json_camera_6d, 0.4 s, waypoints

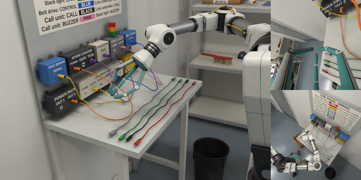R -82 13 1009, -66 75 -10, 56 58 59, 18, tips 0 -16 200, 13 8 199, -13 8 199. Base. Camera 584, -4 -91 -41
{"arm": {"position": [-0.082, 0.013, 1.009], "rotation": [-0.502, -0.332, 0.798, 0.563, 0.575, 0.594], "gripper": 0.018, "thumb": [0.000, -0.016, 0.200], "index": [0.013, 0.008, 0.199], "middle": [-0.013, 0.008, 0.199]}, "base": [0.000, 0.000, 0.000]}

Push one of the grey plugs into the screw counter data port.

{"arm": {"position": [-0.079, 0.101, 1.043], "rotation": [-0.834, -0.197, 0.515, 0.375, 0.482, 0.792], "gripper": 0.018, "thumb": [0.000, -0.015, 0.200], "index": [0.013, 0.008, 0.200], "middle": [-0.014, 0.008, 0.199]}, "base": [0.000, 0.000, 0.000]}
